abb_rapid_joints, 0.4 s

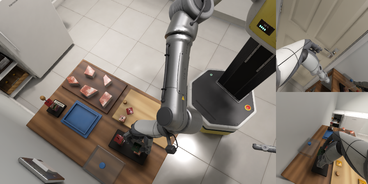R joints 102 18 -103 49 -109 71 -44, 836 -5 142, 47 21 -86, 41 -91 0, 13, tips 16 30 122, 18 71 124, 7 47 72, -11 45 64. L joints 18 17 -4 144 -3 -91 98, 582 283 240, 78 -51 -37, -55 -84 2, 104, tips 9 10 133, 25 -112 135, 7 -113 135, -11 -113 131. Torso joints 705. Camera 862 91 834, -22 -35 -91, -79 61 -5
T_ROB_R: MoveAbsJ [102.4,18.1,-103.4,49.0,-108.8,70.7,-43.8], vmax, fine, tool0;
T_ROB_R: g_MoveTo 12.6;
T_ROB_R: Set_thumb [16.4,30.5,122.0];
T_ROB_R: Set_index [17.7,71.4,123.7];
T_ROB_R: Set_middle [7.0,47.2,72.0];
T_ROB_R: Set_ring [-10.5,44.8,64.1];
T_ROB_L: MoveAbsJ [18.0,17.4,-4.1,144.5,-3.1,-91.0,98.2], vmax, fine, tool0;
T_ROB_L: g_MoveTo 103.7;
T_ROB_L: Set_thumb [8.8,9.9,133.1];
T_ROB_L: Set_index [24.9,-112.5,134.8];
T_ROB_L: Set_middle [6.5,-112.5,135.3];
T_ROB_L: Set_ring [-11.4,-113.2,131.3];
Set_torso [705.4];

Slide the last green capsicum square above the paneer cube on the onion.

T_ROB_R: MoveAbsJ [100.1,16.7,-104.3,48.1,-110.2,69.2,-42.1], vmax, fine, tool0;
T_ROB_R: g_MoveTo 0.0;
T_ROB_R: Set_thumb [16.3,33.8,121.2];
T_ROB_R: Set_index [17.9,67.4,122.5];
T_ROB_R: Set_middle [6.9,47.2,72.8];
T_ROB_R: Set_ring [-10.5,44.8,64.0];
